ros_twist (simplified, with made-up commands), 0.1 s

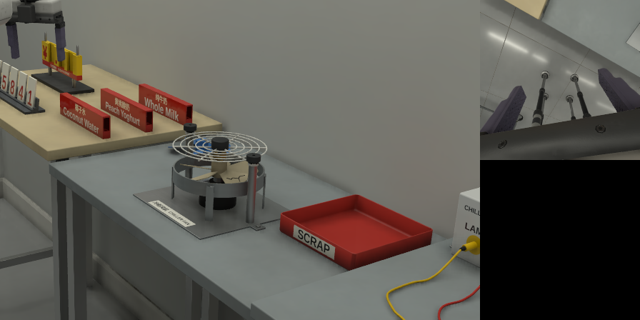R 556 90 290, 6 -2 -100, 35 -94 4, 98. Camera -665 -1216 667, 80 50 -33, 55 -84 5

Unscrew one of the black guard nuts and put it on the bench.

twist: {linear: {x: 0.109, y: -0.194, z: -0.049}, angular: {x: -0.07, y: -0.24, z: -0.48}}
gripper: {position: 0.090}
